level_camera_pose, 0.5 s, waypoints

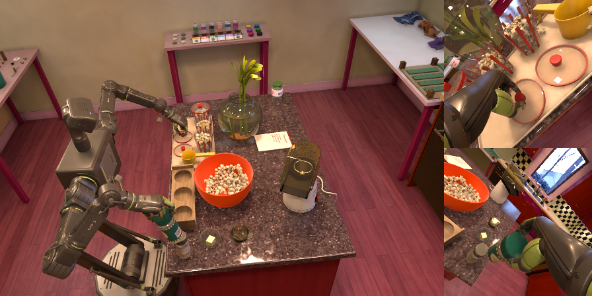R -293 1016 788, 21 98 0, 95 -20 25, 57, tips 15 10 124, 24 82 126, 6 82 126, -10 43 56, -22 41 51. L -333 1320 1629, 0 100 1, -99 0 16, 7, tips 15 -32 124, 15 -64 125, 7 -44 67, -9 -40 59, -21 -39 53. Base. Camera 2267, -5 66 75, 100 7 0
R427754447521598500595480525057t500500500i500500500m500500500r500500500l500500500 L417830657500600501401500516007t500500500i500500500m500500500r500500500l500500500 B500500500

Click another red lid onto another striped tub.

R427754447521598500595480525041t502531494i499485498m500484496r499500500 L418812657500600501401500516000t502480494i503520493m500499496r499497497l500499498
